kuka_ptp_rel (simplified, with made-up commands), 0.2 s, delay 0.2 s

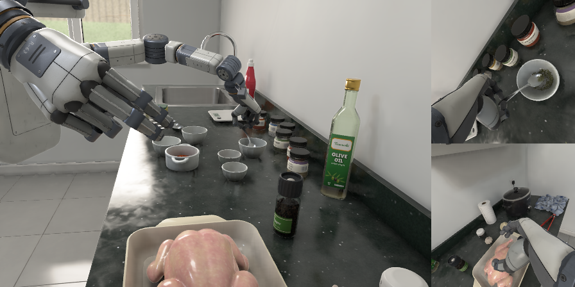R joints 110 73 -87 100 73 -58 92, 557 -290 285, 50 56 -66, 74 -68 -1, 59, tips 14 10 124, 24 83 126, 7 83 125, -10 40 66, -21 39 59. L joints 101 47 -113 65 -109 74 -130, 543 402 63, -29 16 -94, -81 -56 16, 0, tips 18 -38 107, 19 -56 107, 7 -44 63, -10 -43 57, -22 -42 52. Torso joints 568. Camera 731 -617 388, -25 91 -35, 96 27 3

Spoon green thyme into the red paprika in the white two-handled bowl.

R: GRIP(58.2)
L: PTP_REL {A1 0.11, A2 0.65, A3 0.29, A4 0.25, A5 0.28, A6 -0.57, A7 -0.42}
